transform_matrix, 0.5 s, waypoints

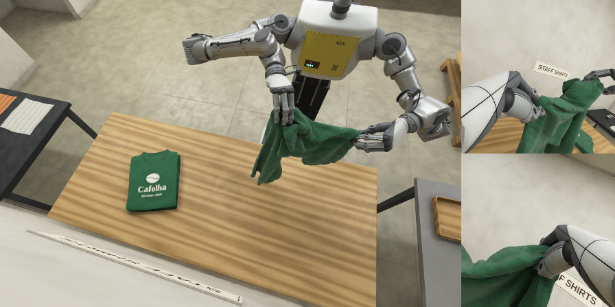R 630 -104 630, 74 26 -61, 58 20 79, 2, tips 18 47 132, 27 65 137, 8 65 138, -12 54 132. L 586 124 557, 7 -88 -47, -97 6 -25, 0, tips 17 -43 135, 27 -54 136, 6 -53 136, -11 -51 132. Base. Camera 1064 -110 1220, -42 -19 -89, -30 95 -6
right matrix: -0.329 0.581 0.744 0.630 0.944 0.200 0.261 -0.104 0.003 0.789 -0.615 0.630; gripper: 0.002; thumb: 0.018 0.047 0.132; index: 0.027 0.065 0.137; middle: 0.008 0.065 0.138; ring: -0.012 0.054 0.132
left matrix: -0.249 -0.966 0.068 0.586 -0.467 0.059 -0.882 0.124 0.848 -0.251 -0.466 0.557; gripper: 0.000; thumb: 0.017 -0.043 0.135; index: 0.027 -0.054 0.136; middle: 0.006 -0.053 0.136; ring: -0.011 -0.051 0.132
base: 0.000 0.000 0.000

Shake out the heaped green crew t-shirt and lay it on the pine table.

right matrix: -0.295 0.618 0.729 0.625 0.956 0.190 0.225 -0.116 0.000 0.763 -0.646 0.636; gripper: 0.000; thumb: 0.022 0.081 0.112; index: 0.020 0.037 0.124; middle: 0.006 0.047 0.128; ring: -0.011 0.054 0.132
left matrix: -0.290 -0.938 0.191 0.591 -0.658 0.050 -0.752 0.121 0.695 -0.344 -0.631 0.632; thumb: 0.023 -0.086 0.110; index: 0.018 -0.029 0.123; middle: 0.005 -0.040 0.128; ring: -0.011 -0.052 0.132
